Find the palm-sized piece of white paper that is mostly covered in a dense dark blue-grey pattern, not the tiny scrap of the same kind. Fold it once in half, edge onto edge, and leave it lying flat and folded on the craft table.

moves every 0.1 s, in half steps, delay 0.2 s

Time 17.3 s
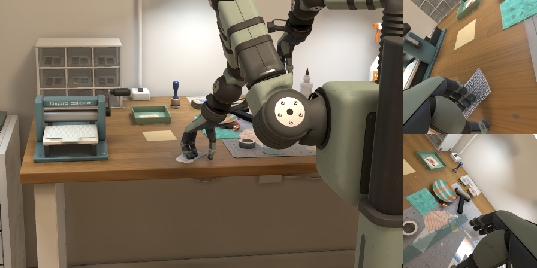C516 R554579680500600500482500598080t513490603i518589604m503590605r489590602e617525620 L501632657509599494582489444035t513485604i518438605m503437605r489436602e514526605

L505462496506500508500t500502500i500498500m500498500
L506456495503500508500t500505500i500497500m500496500r500496500
L508452494t500502501i500500499m500499500r500498500
L509450493501500502500t500504500i500497500m500496500r500496500e506480465
L511448491t500501500i500499500m500499500r500498500e505482464
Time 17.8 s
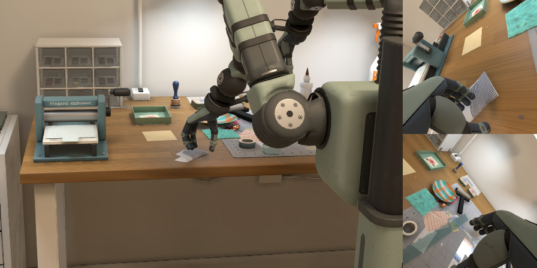C516 R554579680500600500482500598080t513490603i518589604m503590605r489590602e617525620 L502625656504600498583496444042t512487604i518432605m503433605r489434602e517522600

L513450490501500502500t500504500i500496501m500496500r500495500
L515452491t500501500i500499500m500499500r500499500
L515456491t500504500i500497500m500496500r500496500
L513460490501500502500t500502500i500499500m500498500r500498500
L511464491t500505500i500495500m500495500r500495500
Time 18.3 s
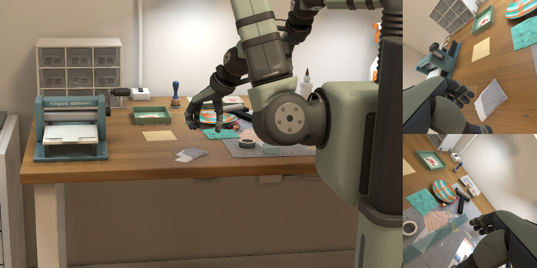C516 R554579680500600500482500598080t513490603i518589604m503590605r489590602e617525620 L505611654502600499583497444050t512492605i518429606m503429606r489428602e520516590

L511470494500500503500t500502500i500498500m500499500r500499500
L509476495t500505500i500496500m500496500r500496500e493500491
L508480497501500502500t500503500i500498500m500498500r500498500e474506492
L505488496t500505500i500495500m500495500r500495500e479504496
L505492496501500502500t500507500i500493500m500492500r500493500e493502501
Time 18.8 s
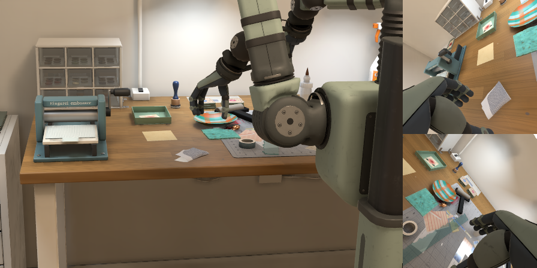C516 R554579680500600500482500598080t513490603i518589604m503590605r489590602e617525620 L507602653501600499583499444058t512496605i518425606m503425606r489424602e522514583

Lt500510499i500493500m500490500r500492500
L503498498t501509498i500491498m500490499r500493500
Lr500494500
Lr500496500
Li500499500
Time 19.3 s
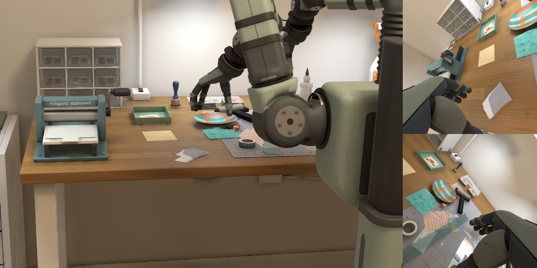C516 R554579680500600500482500598080t513490603i518589604m503590605r489590602e617525620 L508601652500600500583500444081t512507604i518414605m503413606r489414602e520514582

Lt500501500
hold
hold
hold
hold
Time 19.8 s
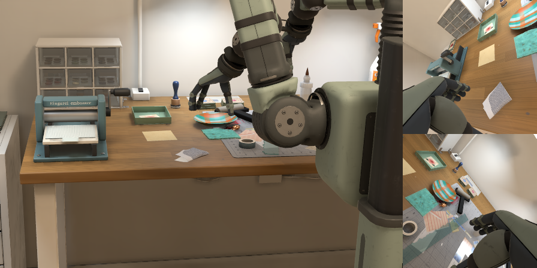C516 R554579680500600500482500598080t513490603i518589604m503590605r489590602e617525620 L508601652500600500583500444081t513511603i518411604m503410605r489410602e520514582

hold
hold
hold
hold
hold
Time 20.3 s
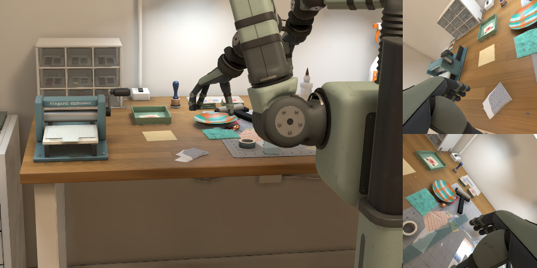C516 R554579680500600500482500598080t513490603i518589604m503590605r489590602e617525620 L508601652500600500583500444081t513511603i518411604m503410605r489410602e520514582

hold
hold
hold
hold
hold
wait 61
done
